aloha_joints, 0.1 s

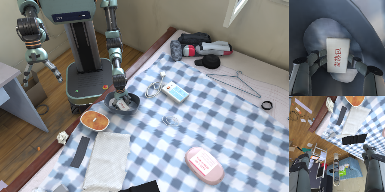R joints 80 -15 56 -10 -106 -81, 737 -102 509, 50 0 -87, 0 100 0, 126, tips 0 -75 146, 12 74 147, -12 74 147. L joints 27 -1 68 -1 -94 113, 565 231 25, 1 0 -100, 39 -92 0, 50, tips 0 36 145, 12 -32 146, -12 -31 146. Torso joints 487. Camera 1536 213 1309, -62 10 -78, 18 98 -1
[0.475, -0.015, 1.181, -0.015, -1.643, 1.975, 0.40, 0.000, 0.036, 0.145, 0.012, -0.032, 0.146, -0.012, -0.031, 0.146, 1.391, -0.262, 0.970, -0.175, -1.852, -1.416, 1.00, 0.000, -0.075, 0.146, 0.012, 0.074, 0.147, -0.012, 0.074, 0.147, 0.487]

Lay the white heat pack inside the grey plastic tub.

[0.474, -0.015, 1.180, -0.015, -1.639, 1.975, 0.28, 0.000, 0.016, 0.141, 0.012, -0.016, 0.143, -0.012, -0.015, 0.143, 1.392, -0.262, 0.969, -0.175, -1.851, -1.416, 1.00, 0.000, -0.075, 0.146, 0.012, 0.074, 0.147, -0.012, 0.074, 0.147, 0.487]
